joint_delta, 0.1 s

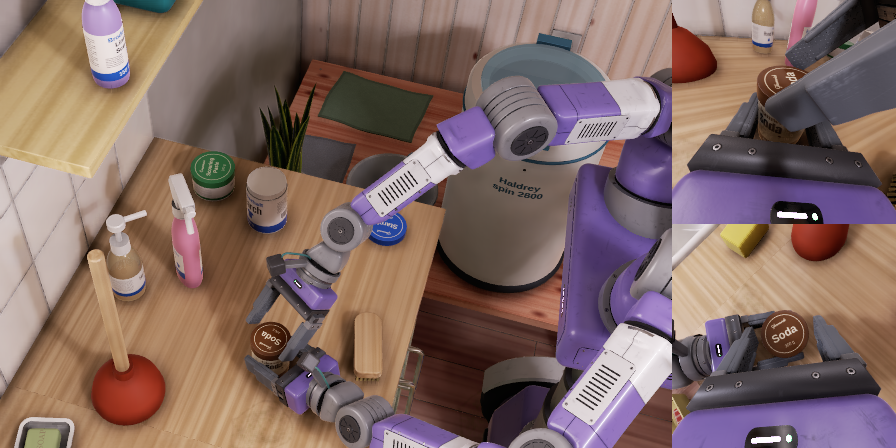R joints -37 82 -20 61 56 18 112, 597 237 91, 40 51 -77, 79 -62 0, 79. L joints 70 92 58 85 41 12 26, 603 237 37, 82 -52 -25, -53 -85 0, 62. Torso joints 378. Camera 384 1017 1358, 10 -63 -77, -97 -22 5

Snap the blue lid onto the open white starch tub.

R522436552601517437443515 L500501500500500500500488
